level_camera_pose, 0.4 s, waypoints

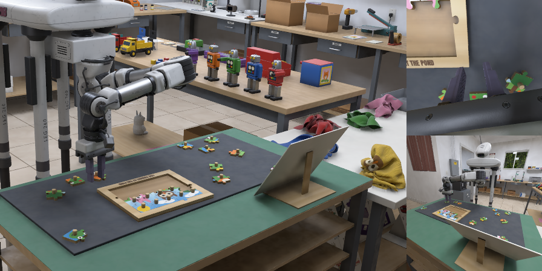R -290 677 1516, 1 100 0, -62 0 -79, 30. Base. Camera 750, 2 33 94, 100 -5 0
R428669629501600500438500421030 B500500500

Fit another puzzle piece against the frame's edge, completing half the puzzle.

R398672624
